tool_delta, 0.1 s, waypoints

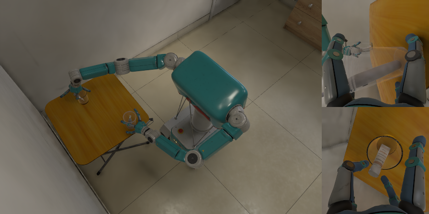R -542 1381 915, -26 97 3, 39 13 -91, 42, tips 0 -27 123, 92 0 112, 0 27 123, -92 0 112. L -168 1430 745, -73 25 64, 60 69 41, 126, tips 0 81 118, 82 0 118, 0 -82 118, -82 0 118. Camera 1971, 2 86 51, 100 -2 0

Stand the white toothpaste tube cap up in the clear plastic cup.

R500500500500500499496t500504500i502500498m500496500r498500498 L500500500t500497502i498500501m500502501r502500501
